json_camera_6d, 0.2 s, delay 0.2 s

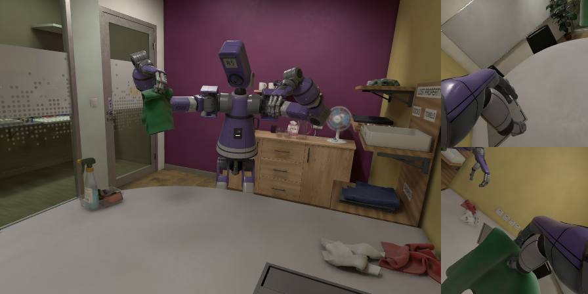R -269 -242 1184, 11 98 -15, 78 -18 -60, 9, tips 14 36 124, 20 61 126, 4 60 126, -13 54 122. L 238 -142 1176, -14 99 8, 57 2 82, 46, tips 15 -16 124, 21 -78 125, 4 -77 126, -13 -78 121. Base. Camera 617, 4 -97 -22
{"right": {"position": [-0.269, -0.242, 1.184], "rotation": [0.616, 0.046, 0.786, 0.780, -0.179, -0.600], "gripper": 0.009, "thumb": [0.014, 0.036, 0.124], "index": [0.020, 0.061, 0.126], "middle": [0.004, 0.060, 0.126], "ring": [-0.013, 0.054, 0.122]}, "left": {"position": [0.238, -0.142, 1.176], "rotation": [-0.812, -0.161, 0.562, 0.567, 0.018, 0.824], "gripper": 0.046, "thumb": [0.015, -0.016, 0.124], "index": [0.021, -0.078, 0.125], "middle": [0.004, -0.077, 0.126], "ring": [-0.013, -0.078, 0.121]}, "base": [0.000, 0.000, 0.000]}

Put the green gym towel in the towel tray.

{"right": {"position": [-0.268, -0.242, 1.183], "rotation": [0.616, 0.046, 0.786, 0.779, -0.180, -0.600], "gripper": 0.000, "thumb": [0.017, 0.054, 0.118], "index": [0.020, 0.048, 0.121], "middle": [0.004, 0.053, 0.123], "ring": [-0.012, 0.054, 0.121]}, "left": {"position": [0.238, -0.142, 1.175], "rotation": [-0.811, -0.161, 0.562, 0.567, 0.018, 0.824], "gripper": 0.047, "thumb": [0.015, -0.017, 0.124], "index": [0.021, -0.077, 0.125], "middle": [0.004, -0.077, 0.126], "ring": [-0.013, -0.077, 0.121]}, "base": [0.025, 0.022, 0.180]}
